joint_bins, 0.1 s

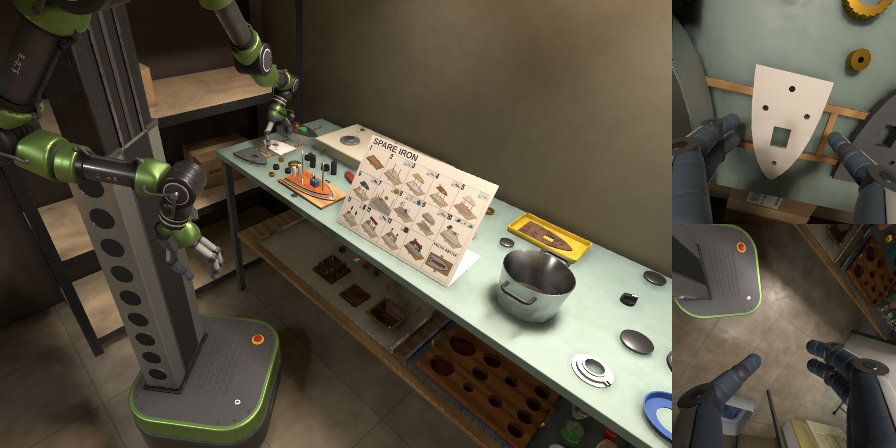R joints -3 -48 130 0 -104 0, 161 -216 122, 31 1 -95, 95 4 31, 49, tips 0 -34 146, 12 32 147, -12 32 147. L joints 82 34 35 -14 -106 -21, 126 702 46, 0 0 -100, -49 -87 0, 95, tips 0 57 145, 12 -56 147, -12 -56 146. Torso joints 796. Base. Camera 518 -875 775, -6 81 -59, 99 11 4

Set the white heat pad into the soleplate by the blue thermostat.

128 128 128 128 128 128 100 128 128 128 128 128 128 128 128 128 128 128 128 126 129 124 193 128 128 128 128 128 128 128 128 128 128 128 128 128
